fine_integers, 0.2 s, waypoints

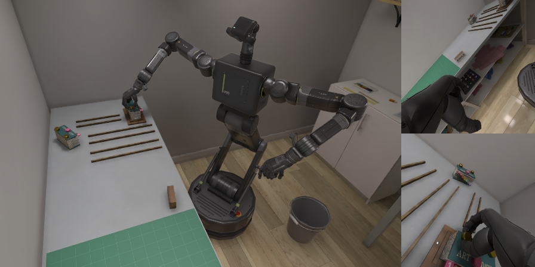R 305 -580 919, 0 1 -100, 83 -55 -1, 17, tips 15 29 125, 23 60 125, 6 62 125, -11 43 56, -22 42 51. L 327 377 967, 0 0 -100, -64 77 0, 52, tips 15 -1 124, 15 -93 125, 6 -44 74, -9 -40 66, -21 -39 60. Base. Camera 1196 576 1811, -66 -45 -61, -60 80 6
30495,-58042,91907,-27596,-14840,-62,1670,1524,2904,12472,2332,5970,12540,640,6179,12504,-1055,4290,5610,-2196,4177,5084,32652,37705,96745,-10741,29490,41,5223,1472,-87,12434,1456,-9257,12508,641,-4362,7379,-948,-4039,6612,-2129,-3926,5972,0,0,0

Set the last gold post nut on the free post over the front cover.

30573,-58136,91881,-30167,-8519,-106,144,1612,4109,12172,2233,5453,12383,556,5345,12158,-1078,4317,5602,-2119,4094,5152,32686,37706,96738,-10745,29497,42,5246,1496,-45,12438,1460,-9262,12506,643,-4363,7389,-948,-4039,6623,-2108,-3928,5977,14,2,-2
